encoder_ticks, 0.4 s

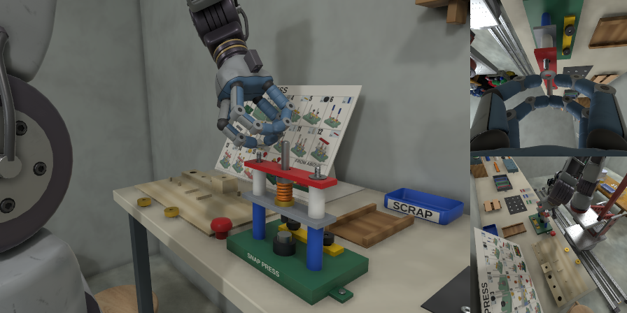R joints -30 15 121 -32 71 52, 666 64 1012, -5 -61 -79, 100 -7 0, 16, tips 19 -16 131, 18 16 131, -18 6 130, -18 -6 130. Torso joints 374. Camera 325 -316 1104, 57 79 -22, 81 -59 -2
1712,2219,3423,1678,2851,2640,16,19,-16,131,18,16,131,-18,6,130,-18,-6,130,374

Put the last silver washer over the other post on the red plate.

1713,2217,3434,1682,2829,2646,1,19,-14,129,18,10,129,-18,4,129,-18,-4,129,374
